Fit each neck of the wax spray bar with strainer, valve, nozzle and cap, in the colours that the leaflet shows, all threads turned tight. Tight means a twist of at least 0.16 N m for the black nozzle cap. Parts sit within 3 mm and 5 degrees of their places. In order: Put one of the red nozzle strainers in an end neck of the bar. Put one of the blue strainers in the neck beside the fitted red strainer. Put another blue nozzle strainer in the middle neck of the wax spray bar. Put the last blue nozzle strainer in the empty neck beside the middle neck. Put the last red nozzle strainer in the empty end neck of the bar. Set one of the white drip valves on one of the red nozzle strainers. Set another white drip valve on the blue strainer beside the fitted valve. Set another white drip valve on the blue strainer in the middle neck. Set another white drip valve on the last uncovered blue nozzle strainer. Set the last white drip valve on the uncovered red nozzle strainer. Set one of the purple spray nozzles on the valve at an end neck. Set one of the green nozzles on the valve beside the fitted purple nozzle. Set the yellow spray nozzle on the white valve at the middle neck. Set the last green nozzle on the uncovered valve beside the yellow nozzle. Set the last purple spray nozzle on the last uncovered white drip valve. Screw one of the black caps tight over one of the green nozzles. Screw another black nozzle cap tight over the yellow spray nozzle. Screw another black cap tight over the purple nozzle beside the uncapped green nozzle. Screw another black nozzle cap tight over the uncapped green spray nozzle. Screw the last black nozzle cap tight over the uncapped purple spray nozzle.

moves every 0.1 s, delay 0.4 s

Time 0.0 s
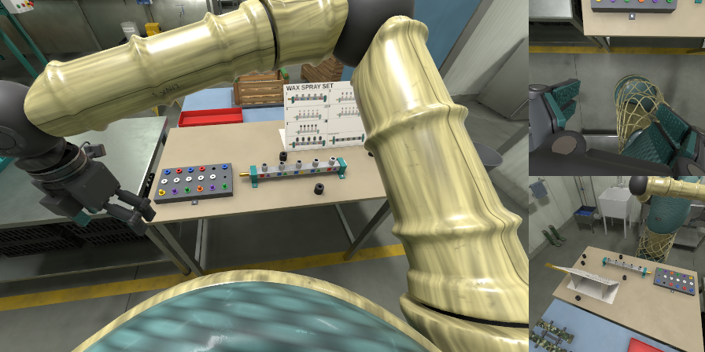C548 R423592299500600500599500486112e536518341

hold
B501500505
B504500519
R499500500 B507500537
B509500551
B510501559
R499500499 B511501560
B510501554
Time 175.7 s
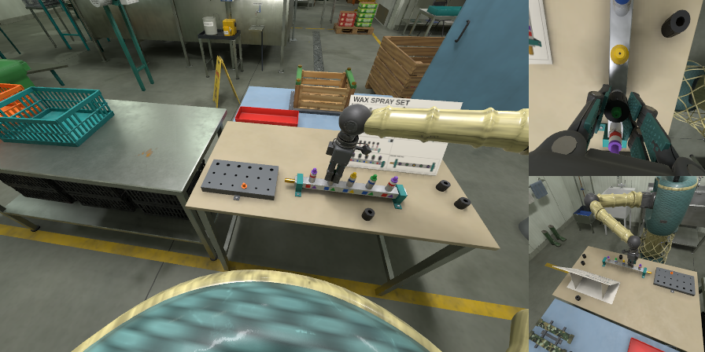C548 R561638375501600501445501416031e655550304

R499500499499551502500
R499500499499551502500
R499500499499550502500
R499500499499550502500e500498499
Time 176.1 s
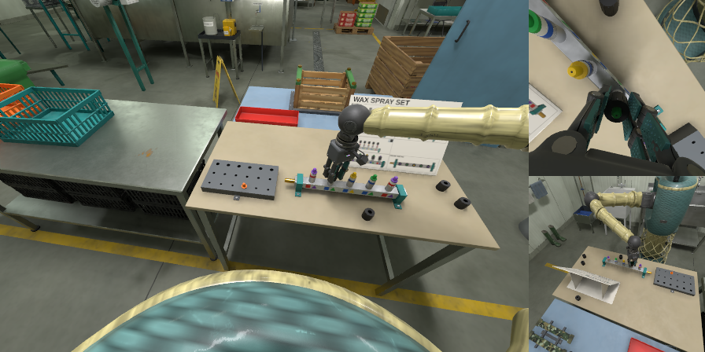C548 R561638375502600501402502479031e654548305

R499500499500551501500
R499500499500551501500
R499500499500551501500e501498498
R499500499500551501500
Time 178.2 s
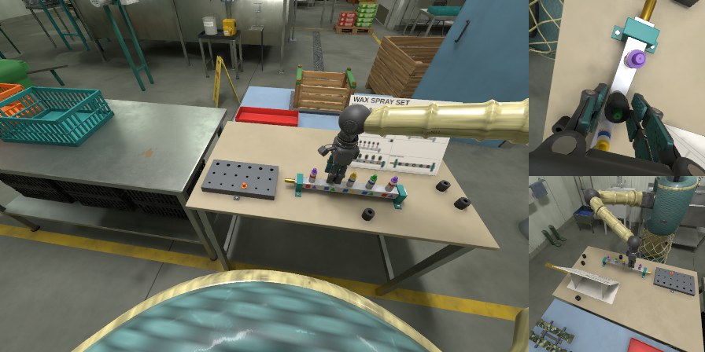C548 R561639375500600500491500600043e652543305

R499499500501449500500
R499500500500450500500
R500500500500450500500e503507499
R500500500501449500500
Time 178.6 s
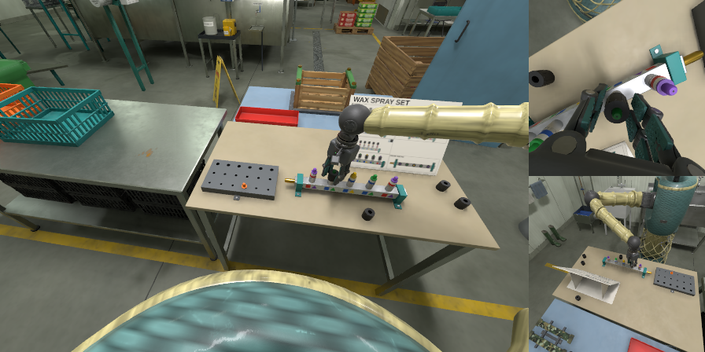C548 R561639375500600499424500564043e653546304

R500500500501449500500
R499499500500449500500
R499500500500450500500e502507500
R500500500501450500500
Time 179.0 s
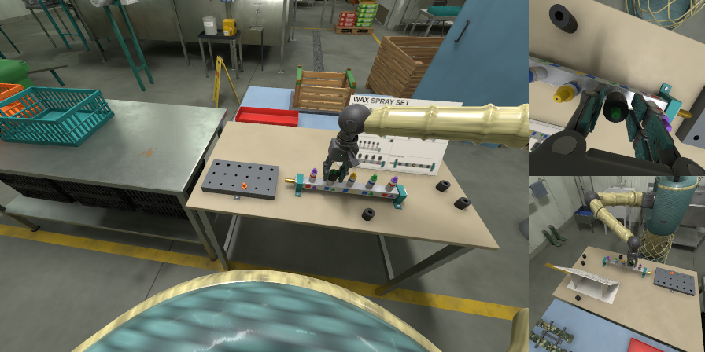C548 R561639375500600500400500492043e654548304

R500500499501449500500
R499499499500449500500
R499500500500450500500e501505500
R499500501501450500500
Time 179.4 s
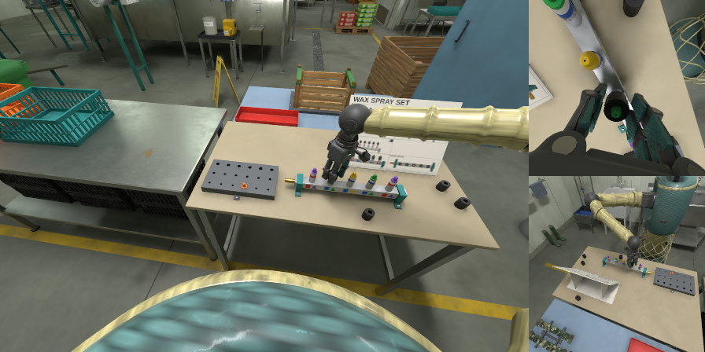C548 R561639375500600500434500425043e655551304

R500500500501449500500
R500499500500449500500e501505500
R500500500500449499500
R500500500501449500500
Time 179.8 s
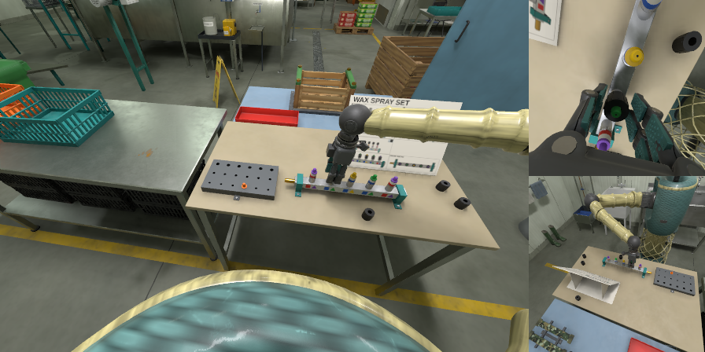C548 R561639375500600500506500400043e656552304

R499500499501450500500
R499500499500462500500
R499500500500482500500
R500500501500495500500
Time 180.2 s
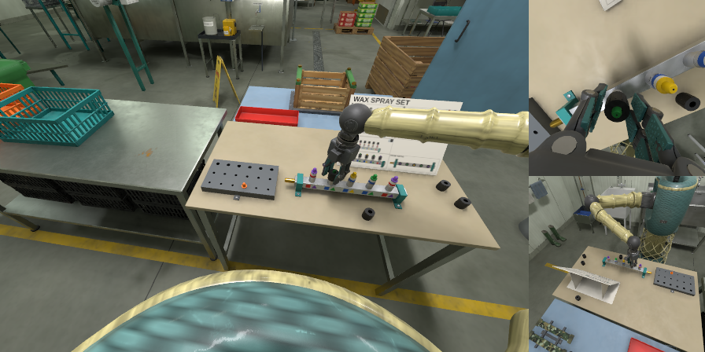C548 R561638375500600500575500434043e656553304

R500499500e501503500
R500499499500501500477
hold
R499500500
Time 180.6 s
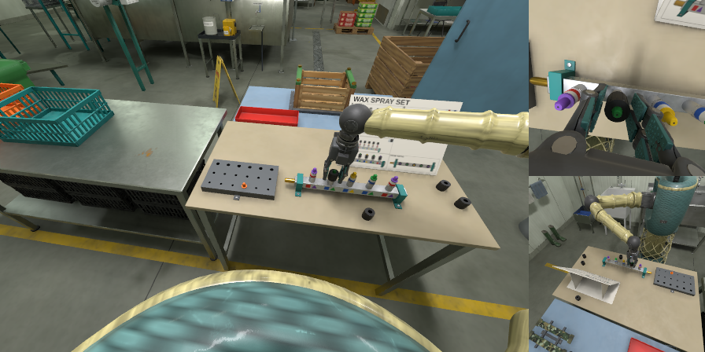C548 R561638375499600500596501474043e656553304

hold
R499500500500511500500
R499500500500532500500
R499500500500546500500e499497500
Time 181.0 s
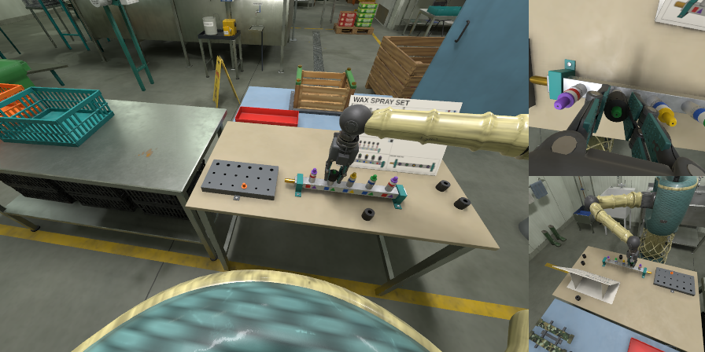C548 R561639375499600500596501473031e656554304

R499500500499550500500
R499500500499551500500e499498501
R499500500499551500500
R499500500499550500500
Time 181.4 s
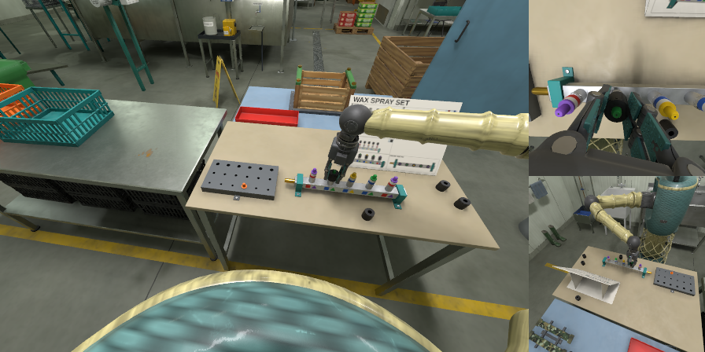C548 R561639375500600500583500444031e656553304

R499500500499550500500e500498500
R499500500499551501500
R499500500499551501500
R499500500499551501500
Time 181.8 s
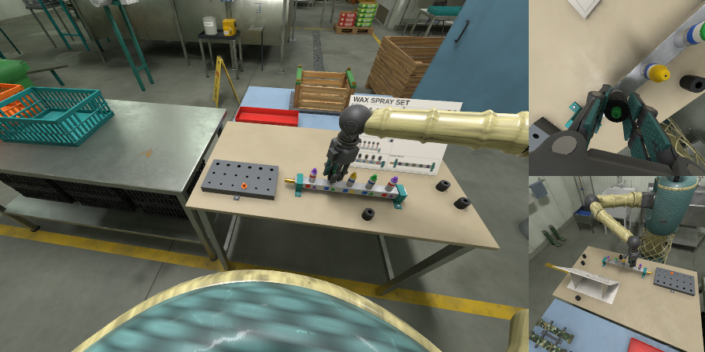C548 R561639375500600501520501402031e655551304

R499500500499551501500e500499500
R499500499499550501500
R499500499499550501500
R499500499499551501500e500497499
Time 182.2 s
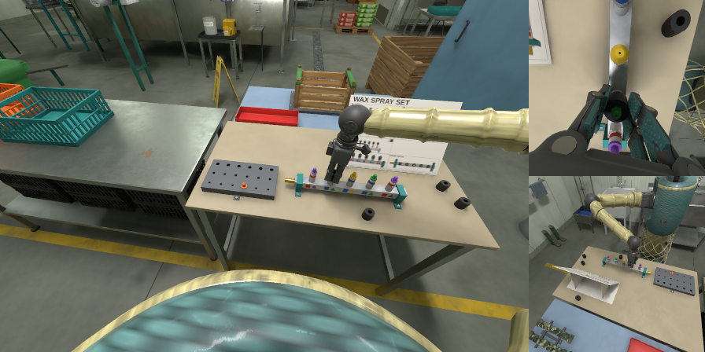C548 R561639375501600501445501417031e654549304

R499500499499551502500
R499500499499551502500
R499500499499551502500e500497499
R499500499500551502500
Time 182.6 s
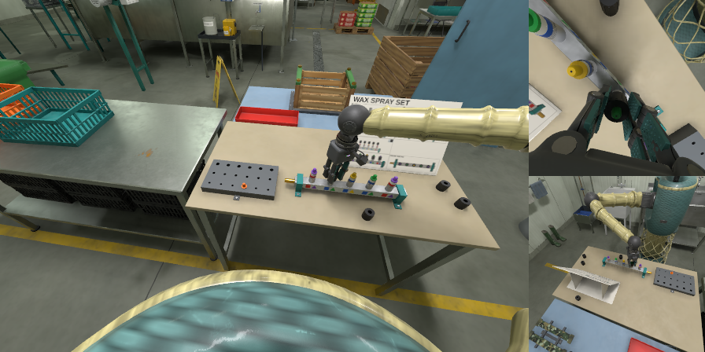C548 R561639375502600501402502479031e654548305

R499500499500551502500e501499498
R499500499500551502500
R499500499500550501500e501498498
R499500499500550501500
